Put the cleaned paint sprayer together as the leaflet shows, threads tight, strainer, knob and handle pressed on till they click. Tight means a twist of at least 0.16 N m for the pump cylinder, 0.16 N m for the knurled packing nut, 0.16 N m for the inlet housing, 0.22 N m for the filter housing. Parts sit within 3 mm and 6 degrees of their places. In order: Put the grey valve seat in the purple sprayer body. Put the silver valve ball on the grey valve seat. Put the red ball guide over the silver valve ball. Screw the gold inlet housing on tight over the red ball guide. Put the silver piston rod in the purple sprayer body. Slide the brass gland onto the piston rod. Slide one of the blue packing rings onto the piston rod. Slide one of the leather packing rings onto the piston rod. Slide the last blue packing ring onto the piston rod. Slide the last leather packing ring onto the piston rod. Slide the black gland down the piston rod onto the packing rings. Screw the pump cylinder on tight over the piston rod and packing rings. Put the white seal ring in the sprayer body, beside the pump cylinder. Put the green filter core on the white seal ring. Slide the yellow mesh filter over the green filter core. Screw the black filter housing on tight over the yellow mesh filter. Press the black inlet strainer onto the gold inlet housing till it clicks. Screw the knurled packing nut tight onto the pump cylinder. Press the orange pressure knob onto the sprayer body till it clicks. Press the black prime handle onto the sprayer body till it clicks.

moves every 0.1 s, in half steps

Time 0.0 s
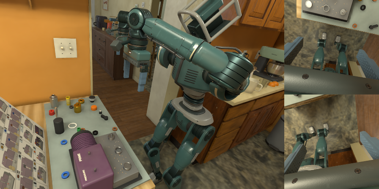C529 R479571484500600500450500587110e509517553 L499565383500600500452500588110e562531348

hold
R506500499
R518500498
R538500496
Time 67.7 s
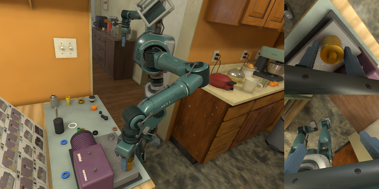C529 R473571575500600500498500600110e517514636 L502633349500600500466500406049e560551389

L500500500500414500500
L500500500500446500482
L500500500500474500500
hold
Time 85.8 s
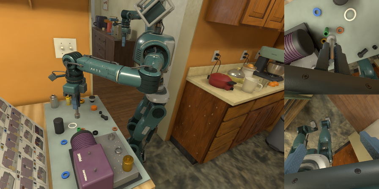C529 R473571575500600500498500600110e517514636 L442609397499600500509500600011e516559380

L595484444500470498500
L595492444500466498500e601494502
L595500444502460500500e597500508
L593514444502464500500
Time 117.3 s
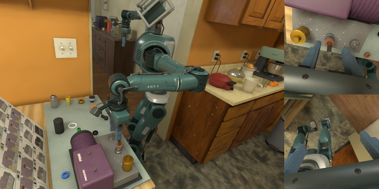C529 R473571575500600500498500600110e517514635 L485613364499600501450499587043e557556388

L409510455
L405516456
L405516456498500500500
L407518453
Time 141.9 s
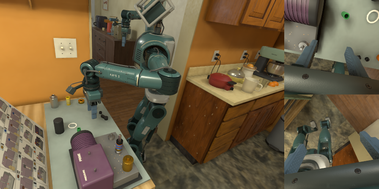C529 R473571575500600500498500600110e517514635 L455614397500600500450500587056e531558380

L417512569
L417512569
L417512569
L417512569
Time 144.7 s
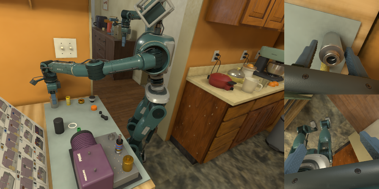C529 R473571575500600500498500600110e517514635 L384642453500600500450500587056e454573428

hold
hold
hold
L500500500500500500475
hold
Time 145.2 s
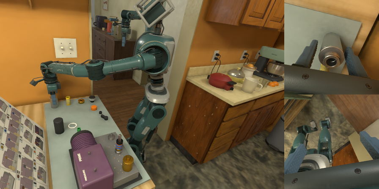C529 R473571575500600500498500600110e517514635 L384642453500600500450500587051e454574428

hold
hold
hold
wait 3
L500486500
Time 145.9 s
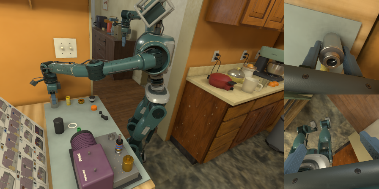C529 R473571575500600500498500600110e517514635 L384643453500600500450500587042e454574428

L502466500
L509436493e509466471
L522418482500496500500e515454454
L546430461500490500500
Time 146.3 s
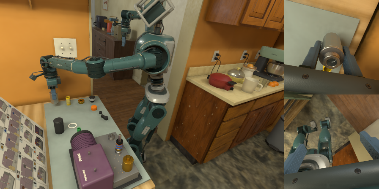C529 R473571575500600500498500600110e517514635 L386631452500600500449500586042e455568422

L568454443500486500500
L582470433502486500500
L585474431502486500500
L585476431500484498500
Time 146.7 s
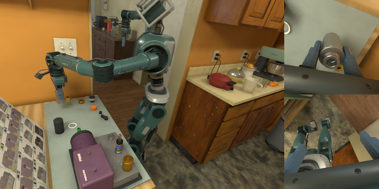C529 R473571575500600500498500600110e517514635 L402624439499600501441499581042e469565403

L583476431500484498500
L584476433500486498500e582482437
L583476431500486500500
L583474431500484500500
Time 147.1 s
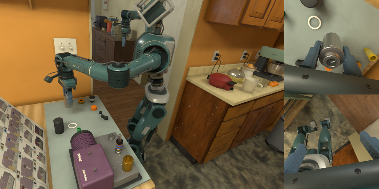C529 R473571575500600500498500600110e517514635 L420619425499600500432499574042e487562389

L583474431500484498500
L584476433500484498500
L583476431500484500500
L583476431500486500500
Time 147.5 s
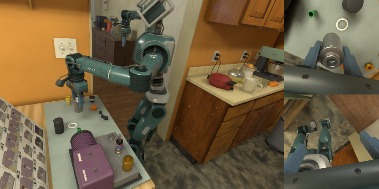C529 R473571575500600500498500600110e517514635 L436615412500600500425500566042e508560382

L583476431500486500500
L584476433500486498500
L584476433500484498500
L584476433500484500500
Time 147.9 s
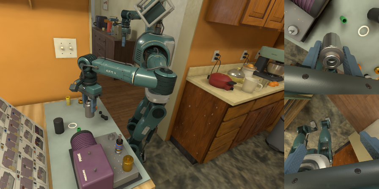C529 R473571575500600500498500600110e517514635 L456609396500600500418500557042e529558380

L583476431500486500500e594502510
L584474433500486498500e586506517
L582476433500484498500e578506520
L582478433500486500500
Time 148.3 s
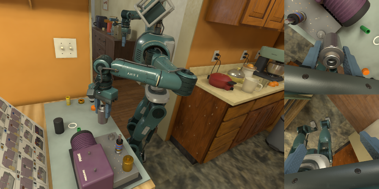C529 R473571575500600500498500600110e517514635 L473605382500600500412500547042e548558384

L580478433500486500500
L572482440500488500500
L559488452500490498500
L541494468500492498500
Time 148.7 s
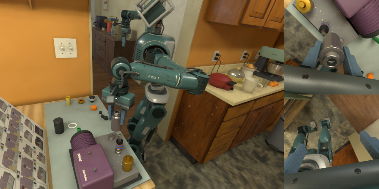C529 R473571575500600500498500600110e517514635 L489601370500600500408500540042e561558389

L524496481498494500500
L511496491
hold
hold
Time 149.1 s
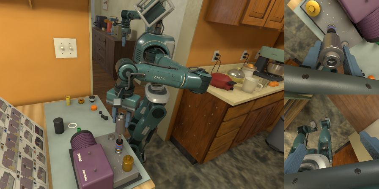C529 R473571575500600500498500600110e517514635 L492601367500600500407500537042e563558391

hold
L500508500
L500518500
L500522500e500508498
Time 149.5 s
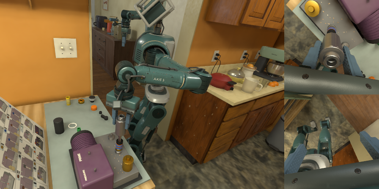C529 R473571575500600500498500600110e517514635 L492604367500600500407500537042e563558391

L500520500
L500518500
L502520500
L500534502
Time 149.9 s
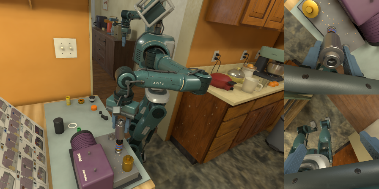C529 R473571575500600500498500600110e517514635 L492608367500600500407500537042e563559391

L500546502
L500554500
L500556500
Re500500500 L500552500e496508498
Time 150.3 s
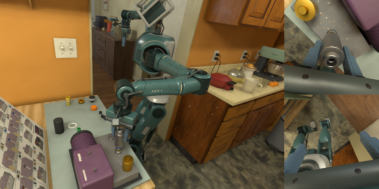C529 R473571575500600500498500600110e517514635 L492621367500600500407500537042e563559391

L500544500e496510498
L500532500
L500520500
L500512502
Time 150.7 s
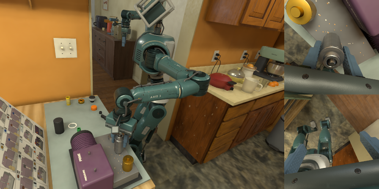C529 R473571575500600500498500600110e517514635 L492627367499600500407500537042e563560391

L500510502
hold
L500512502
L500512502502500498500
hold
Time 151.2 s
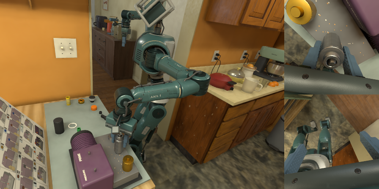C529 R473571575500600500498500600110e517514635 L492627367499600500407499537042e563560391

L500510502
L500506502
L500502502
L500500504
L500496504
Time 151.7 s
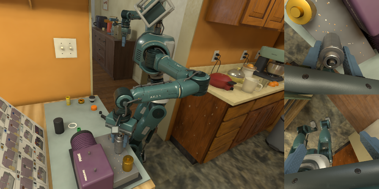C529 R473571575500600500498500600110e517514635 L492627367500600500407500537042e563560391

hold
hold
L500500500
L500506500
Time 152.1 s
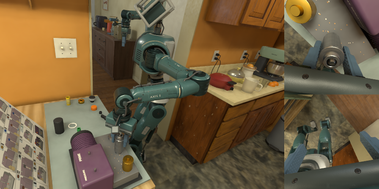C529 R473571575500600500498500600110e517514635 L492627367500600500407500537042e563560391

L500508500
L500510500
L500512500
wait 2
L498508498
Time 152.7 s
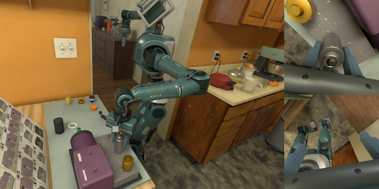C529 R473571575500600500498500600110e517514635 L492627368499600499407500537042e563560391

L498502498
L498500498
L498498498
L500496500
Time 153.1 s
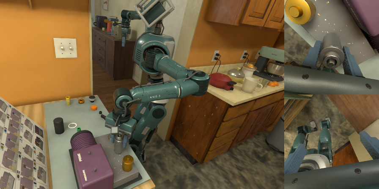C529 R473571575500600500498500600110e517514635 L492627367500600500407500537042e562560390

hold
L500500502
L500504500
L500506500
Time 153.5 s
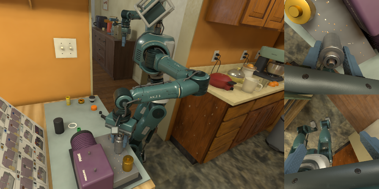C529 R473571575500600500498500600110e517514635 L492628367500600500407500537042e562559390

L500506500
hold
hold
hold
L500500500500548500500e498506500
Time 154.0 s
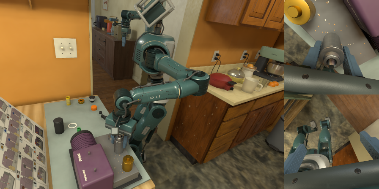C529 R473571575500600500498500600110e517514635 L492628367500600500407500537042e562559390

L500500500500594500500
L500500500500614500500
L500500500500616500500e500496500
L500500500500618500500
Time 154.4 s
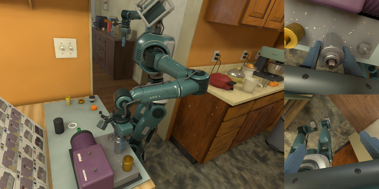C529 R473571575500600500498500600110e517514635 L492628367500600500458500591042e562559390

L500500500500618500500e500504502
L500500500500618500500
L500500500500618500500
L500500500500618500500e500496498
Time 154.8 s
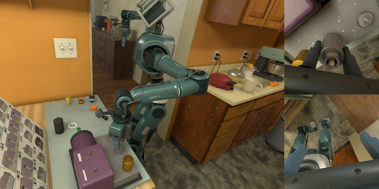C529 R473571575500600500498500600110e517514635 L492628367500600500531500595042e562558390

L500500500500618500500
L500500500500616500500e500500500
L500500500500616500500
L500500500500618500500e502502500
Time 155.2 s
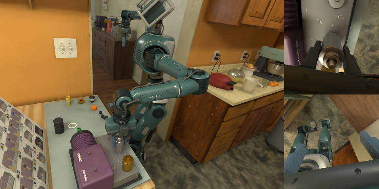C529 R473571575500600500498500600110e517514635 L492629367500600500596500529042e562558390

L500500500500618500500
L500500500500616500500
L500500500500612500500e496498498
L500500500500586500500
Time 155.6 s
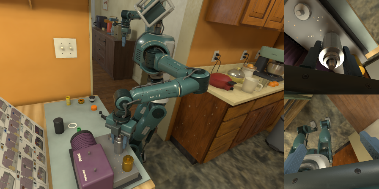C529 R473571575500600500498500600110e517514635 L492629367500600500585500448042e562557390

L500502500500554500514
L500502500500526500508
hold
hold
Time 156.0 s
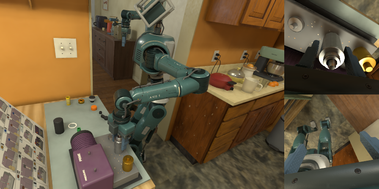C529 R473571575500600500498500600110e517514635 L492629367500600500569500428050e562557390

L500500500500492500500
L500500500500452500500e502508500
L500500500500408500500
L500500498500386500500
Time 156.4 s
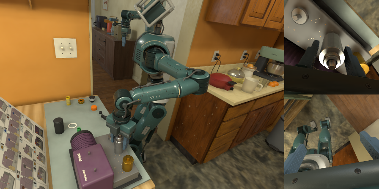C529 R473571575500600500498500600110e517514635 L492629367500600500589500455050e562558390

L500500500500382500500e502504500
L498500500500382500500
L500500500500382500500
L500500500500382500500e498502498
